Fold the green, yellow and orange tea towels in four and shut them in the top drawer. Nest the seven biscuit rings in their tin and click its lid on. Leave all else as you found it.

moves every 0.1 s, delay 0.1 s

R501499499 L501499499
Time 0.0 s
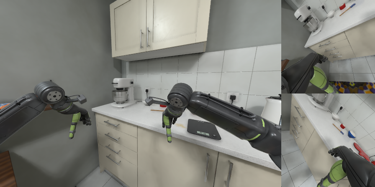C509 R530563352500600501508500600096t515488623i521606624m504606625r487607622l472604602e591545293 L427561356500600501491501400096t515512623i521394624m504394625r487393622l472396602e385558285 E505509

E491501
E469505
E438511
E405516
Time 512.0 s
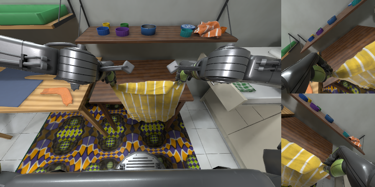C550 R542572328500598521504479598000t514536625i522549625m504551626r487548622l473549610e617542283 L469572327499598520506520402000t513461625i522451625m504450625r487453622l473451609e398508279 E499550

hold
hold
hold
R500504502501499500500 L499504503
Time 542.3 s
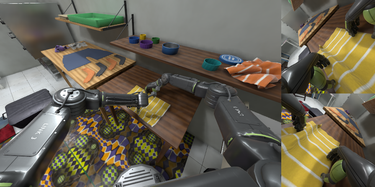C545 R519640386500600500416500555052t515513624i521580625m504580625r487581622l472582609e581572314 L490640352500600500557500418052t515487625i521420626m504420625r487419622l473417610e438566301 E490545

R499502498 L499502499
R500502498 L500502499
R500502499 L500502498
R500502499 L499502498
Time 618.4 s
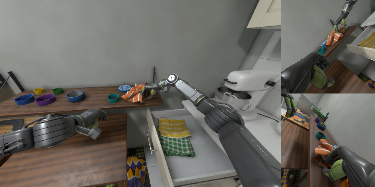C530 R508590391467593512412464533017t515531624i521563625m504564625r487561622l472563609e577566312 L453590330506594533484534407040t515481624i521426625m504425625r487425622l472423609e374559261 E494530

R501498499m500501500
hold
hold
R503492497500502500500t500498500i500502500m500501500r500501500l500501500
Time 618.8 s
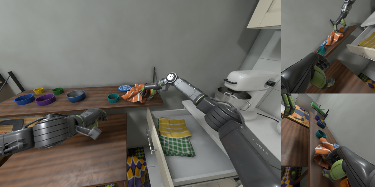C530 R508590391471595511412469536026t515526625i521567625m504568625r487569622l472571609e576565313 L453590330506594533484534407040t515481624i521426625m504425625r487425622l472423609e374559261 E494530

R505484495500504500500t500488500i500512500m500511500r500511500l500511500
R505475493500506500500m500511500
R501470491500508499500
R490470490499511498500
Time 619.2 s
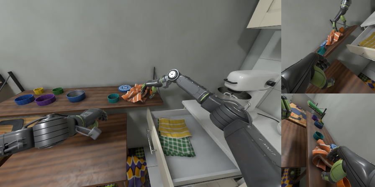C530 R510582389472595513415469542047t515516625i521578625m504578625r487578622l472580609e580562311 L453590330506594533484534407040t515481624i521426625m504425625r487425622l472423609e374559261 E494530

R477472491498513497500
R469475493498513496500
R466479494498513496500e478472504
R463486497498512497500
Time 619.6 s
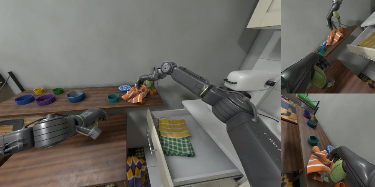C530 R500571386480597515422475558050t515514625i521579625m504579625r487580622l472581609e579553312 L453590330505594533484534407040t515481624i521426625m504425625r487425622l472423609e374559261 E494530

R462493501497512497500
R461499504497511497500
R461501505498511497500
R464502505498510498500
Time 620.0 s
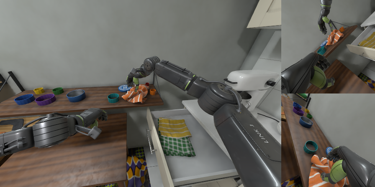C530 R483569387487598513432481571050t515514625i521579625m504579625r487580622l472581609e564544314 L453590330506594533484534407040t515481624i521426625m504425625r487425622l472423609e375559261 E494530

R468501504498508498500
R476501503499506498500
R482500501499505499500
R492499500
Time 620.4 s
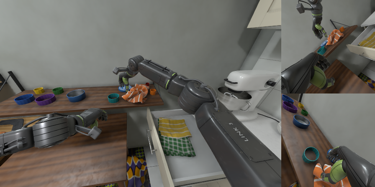C530 R471570389491599511440486578050t515514625i521579625m504579625r487580622l472581609e545542313 L453590330506594533484534407040t515481624i521426625m504425625r487425622l472423609e375559261 E494530

hold
hold
hold
hold
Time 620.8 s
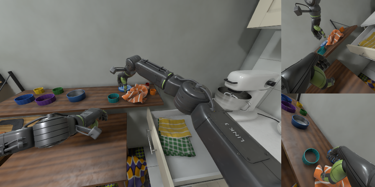C530 R469570389492599511442486580050t515514625i521579625m504579625r487580622l472581609e541542313 L453590330506594533484534407040t515481624i521426625m504425625r487425622l472423609e375559262 E494530

hold
hold
R502500498
hold
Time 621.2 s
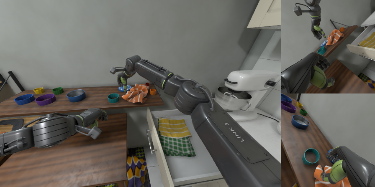C530 R469570389492599511442486580050t515514625i521579625m504579625r487580622l472581609e541542313 L453590330506594533484534407040t515481624i521426625m504425625r487425622l472423609e375559261 E494530

hold
hold
hold
R502502500500501499500
R502506501499502499500
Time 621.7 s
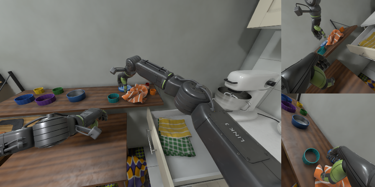C530 R469571389492599511442486580050t515514625i521579625m504579625r487580622l472581609e542542313 L453590330506594533484534407040t515481624i521426625m504425625r487425622l472423609e375559261 E494530

R501511503498503499500
R502514505498504499500
R502517505498504498500
R502518505498504498500
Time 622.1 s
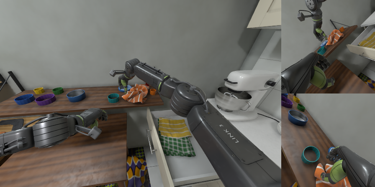C530 R469576392494599509445490583050t515514625i521579625m504579625r487580622l472581609e538544312 L453590330506594533484534407040t515481624i521426625m504425625r487425622l472423609e375559261 E494530

R502519504498503499500
R502519502499502499500
R502518499
R503516499e503506501
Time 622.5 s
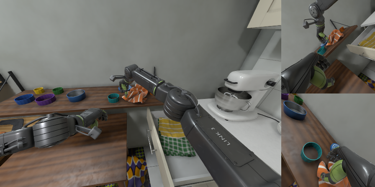C530 R469585394497600506448493585050t515514625i521579625m504579625r487580622l472581609e533548312 L453590330506594533484534407040t515481624i521426625m504425625r487425622l472423609e375559261 E494530

R503513498
R502509498
R501505498
hold
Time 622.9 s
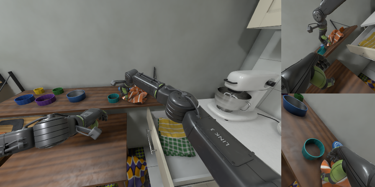C530 R470591394497600506449493585050t515514625i521579625m504579625r487580622l472581609e534551313 L453590330506594533484534407040t515481624i521426625m504425625r487425622l472423609e375559261 E494530

hold
hold
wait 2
R503498497
hold
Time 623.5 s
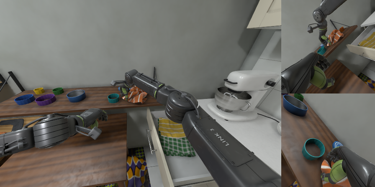C530 R469591394497600506448493585050t515514625i521579625m504579625r487580622l472581609e534551313 L453590330506594533484534407040t515481624i521426625m504425625r487425622l472423609e375559261 E494530

hold
hold
R504499499
R505499500500501501500
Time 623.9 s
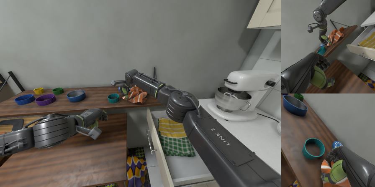C530 R470591394497600506449493585050t515514625i521579625m504579625r487580622l472581609e535551313 L453590330506594533484534407040t515481624i521426625m504425625r487425622l472423609e375559261 E494530

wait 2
R502499498
hold
Rt500506500i500495500m500495500r500495500l500494500
hold
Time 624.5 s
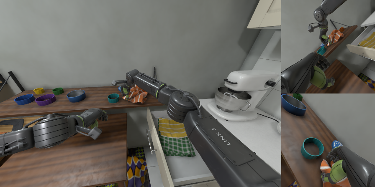C530 R471591394496600506449493586050t515514625i521579625m504579625r487580622l472581609e536551313 L453590330506594533484534407040t515481624i521426625m504425625r487425622l472423609e375559261 E494530

Rt500506500i500495500m500495500r500495500l501494500
Rt500505500i500495500m500495500r500494500l501494500
Rt500504500i500495500m500495500r500494500l500494500
Rt500504500i500495500m500495500r500494500l500495500
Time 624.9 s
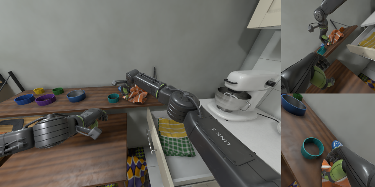C530 R471591394496600506449493586037t515521625i521573625m504573625r487573622l473574609e536551313 L453590330506594533484534407040t515481624i521426625m504425625r487425622l472423609e375559261 E494530

Rt500505500i500495500m500495500r500494500l500495500
Rt499505500i500495500m500495500r500494500l500495500
Rt499505500i500495500m500495500r500494500l500495500
Rt500505500i500494500m500495500r500494500l500495500
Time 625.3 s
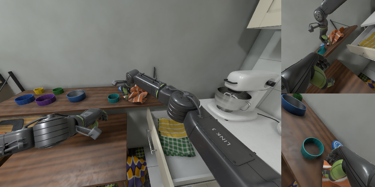C530 R471591394496600506449493586025t515527625i521567626m504566625r487565622l472567609e536551313 L453590330506594533484534407040t515481624i521426625m504425625r487425622l472423609e375559261 E494530

Rt500505500i500494500m500495500r500494500l500495500
Rt500506500i500494500m500495500r500494500l500495500
Rt500506500i500494500m500495500r500494500l500495500
Rt500506500i500494500m500494500r500494499l500495500
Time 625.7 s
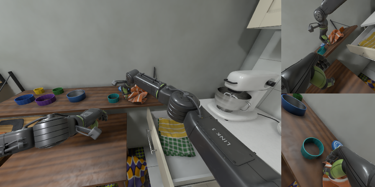C530 R471591394496600506449493586014t515532625i521560626m504561626r487559622l472561609e536551313 L453590330506594533484534407040t515481624i521426625m504425625r487425622l472423609e375559261 E494530

Rt500506500i500494500m500494500r500494499l500495500
Rt500506500i500493500m500494500r500494500l500495500
Rt500508499i500493498m500494499r500495500l500495500
Rt500509499i500493498m500493499l501495500
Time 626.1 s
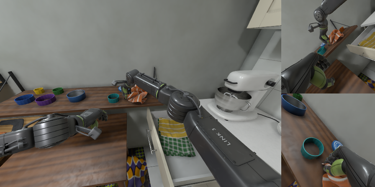C530 R471591394496600506449493586002t515538625i521554626m504554626r487551621l472555609e536551313 L453590330506594533484534407040t515481624i521426625m504425625r487425622l472423609e375559261 E494530

Rt500510497i499493498m500497499
Rt502524491i498487495m501494497
Rt504535483i497481491m501491494
Rt505538481i498478490m501490494
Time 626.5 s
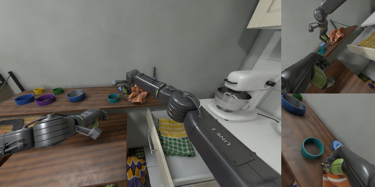C530 R471591394496600506449493586000t515538626i521552626m504551626r487547621l473549609e536551313 L453590330506594533484534407040t515481624i521426625m504425625r487425622l472423609e375559261 E494530

hold
Rt504536482
Ri497479490
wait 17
R502495497
R504490497501500501500
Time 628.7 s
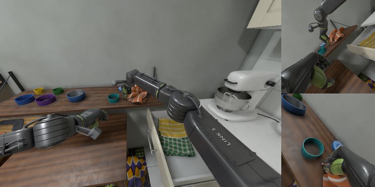C530 R471591394496600506449493586000t515540625i522552626m504551626r487547621l473549609e536551313 L453590330506594533484534407040t515481624i521426625m504425625r487425622l472423609e375559261 E494530

R505484497502500501500
R507481496503500502500
R507479495503499502500
R508477496503499502500
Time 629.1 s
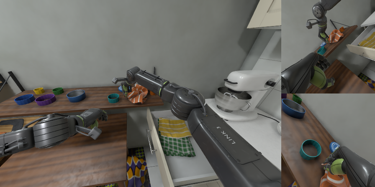C530 R472585394495599509449490586000t515540625i522552626m504551626r487547621l473549609e541549314 L453590330506594533484534407040t515481624i521426625m504425625r487425622l472423609e375559261 E494530

R507476496503500502500
R506476495503500502500
R506478496503500502500
R506481496503500502500
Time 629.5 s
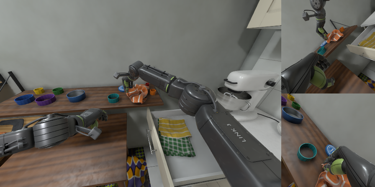C530 R474576393492599513449484585000t515540625i522552626m504551626r487547621l473549609e547544314 L453590330506594533484534407040t515481624i521426625m504425625r487425622l472423609e375559261 E494530

R505484497503500502500e506490499
R504488497e504493498
R503493498
hold
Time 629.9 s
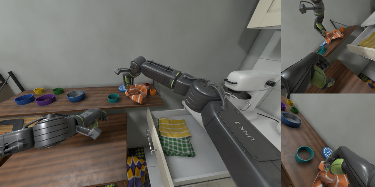C530 R476569392489598517450480584000t515540625i522552626m504551626r487547621l473549609e551541313 L453590330506594533484534407040t515481624i521426625m504425625r487425622l472423609e375559261 E494530

hold
hold
R502499498
hold
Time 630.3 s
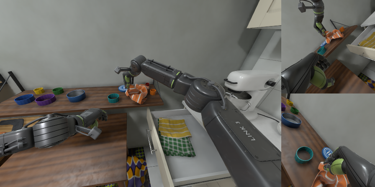C530 R476568392489598517449480584000t515540625i522552626m504551626r487547621l473549609e550540313 L453590330506594533484534407040t515481624i521426625m504425625r487425622l472423609e375559261 E494530

hold
R503493498502500501500
R505487498503500502500
R508479498505500503500
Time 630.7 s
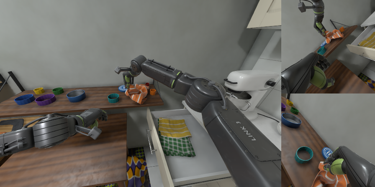C530 R476568392489598517450480584000t515540625i522552626m504551626r487547621l473549609e551540313 L453590330506594533484534407040t515481624i521426625m504425625r487425622l472423609e375559261 E494530

R509474498506501503500
R510470498507501504500
R511468498507501505500
R512467498508501504500
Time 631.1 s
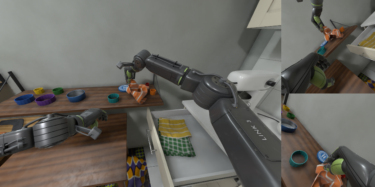C530 R479557392485595526452470582000t515540625i522551626m504551626r487547621l473549609e557537312 L453590330506594533484534407040t515481624i521426625m504425625r487425622l472423609e375559261 E494530

R511467498508501504500e513488495
R511467498508501505500e512488495
R511467498507501505500e511490495
R511468498507501504500
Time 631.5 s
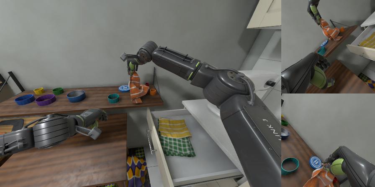C530 R483543392479590537455457578000t515540625i522551626m504551626r487547621l473549609e564532310 L453590330506594533484534407040t515481624i521426625m504425625r487425622l472423609e375559261 E494530

R510467498508501504500
R510467497508501504500
R509466497507501504500
R508466496507501504500
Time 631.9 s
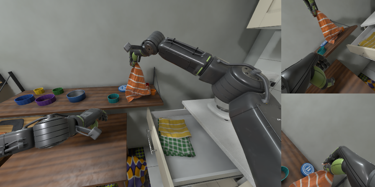C530 R487530392474584548459446574000t515540625i522551626m504551626r487547621l473549609e568529308 L453590330506594533484534407040t515481624i521426625m504425625r487425622l472423609e375559261 E494530

R507466495507501504500
R506467495507501504500e503490494
R506467495507501504500e501489494
R505466494507501503500e499490495
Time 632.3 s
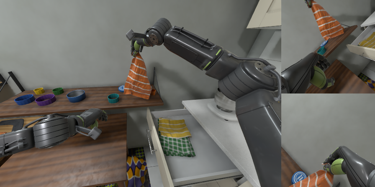C530 R489515391470577556464436568000t515540625i522551626m504551626r487547621l473549609e570525306 L453590330506594533484534407040t515481624i521426625m504425625r487425622l472423609e375559261 E494530

R504466493507500503500e498491496
R502467493506500503500
R503466493506501503500
R502466493506501503500
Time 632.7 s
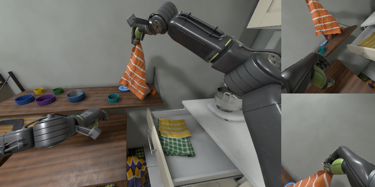C530 R490500389467570564467429562000t515540625i522551626m504551626r487547621l473549609e570520303 L453590330506594533484534407040t515481624i521426625m504425625r487425622l472423609e375559261 E494530

R502466493506500503500
R502467493506500503500
R502466492506501503500
R502466492506501503500e492488493
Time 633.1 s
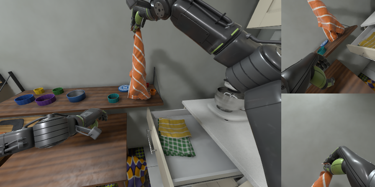C530 R491486387465563569471422556000t515540625i522551626m504551626r487547621l473549609e568516302 L453590330506594533484534407040t515481624i521426625m504425625r487425622l472423609e375559261 E494530

R502466492506500503500e491488493
R502466493506500504500e490490494
R502467493506501504500
R502469493506501503500
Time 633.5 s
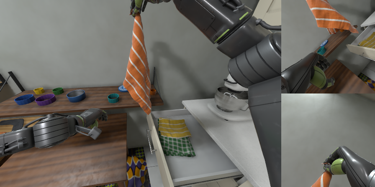C530 R491473385463556574474417550000t515540625i522551626m504551626r487547621l473549609e564511299 L453590330506594533484534407040t515481624i521426625m504425625r487425622l472423609e375559261 E494530

R503472494505501502500
R502477495504500502500
R502482495504500502500
R502489496
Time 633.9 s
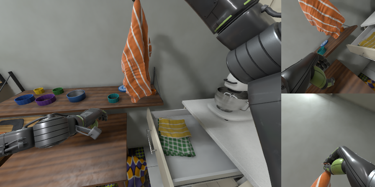C530 R491460383461548579479412543000t515540625i522551626m504551626r487547621l473549609e559508296 L453590330506594533484534407040t515481624i521426625m504425625r487425622l472423609e375559262 E494530

hold
hold
hold
hold
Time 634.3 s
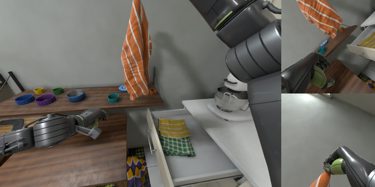C530 R491457382461546580479411541000t515540625i522551626m504551626r487547621l473549609e559507296 L453590330506594533484534407040t515481624i521426625m504425625r487425622l472423609e375559262 E494530

hold
R502500499
hold
hold
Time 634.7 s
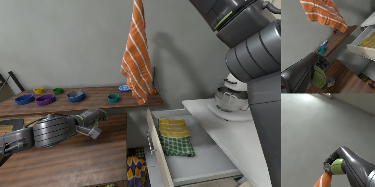C530 R491457382461546580479411542000t515540625i522551626m504551626r487547621l473549609e559508296 L453590330506594533484534407040t515481624i521426625m504425625r487425622l472423609e375559261 E494530

hold
hold
E500490
E500470
